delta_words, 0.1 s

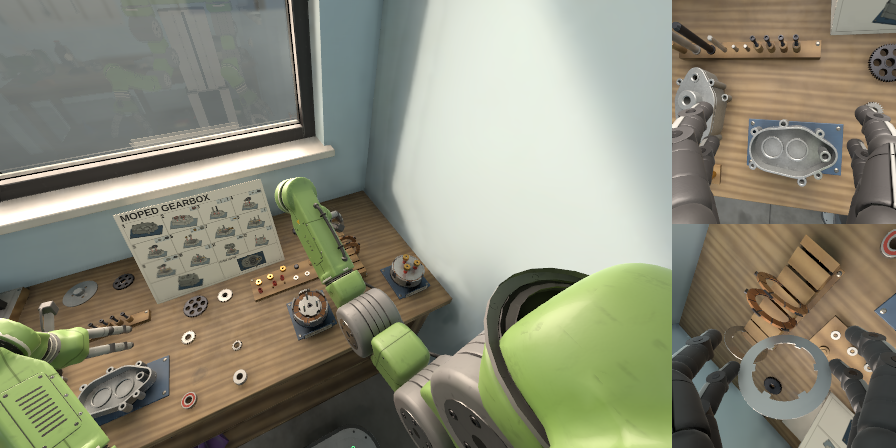R -28 607 534, 25 91 32, -38 39 -84, 114, tips 18 -65 147, 18 65 147, -18 54 149, -18 -54 148. L -554 607 196, -29 91 30, 89 15 43, 126, tips 18 74 147, 18 -74 147, -18 -74 147, -18 74 147. Base. Camera 772, 0 72 70, 100 0 0

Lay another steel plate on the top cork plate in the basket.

R left 10 up 7 near 44 tipnear 10 ccw 17 tipright 14 open 1t500500500i500500500m500494501r500505501 L right 0 tipaway 0 B500500500
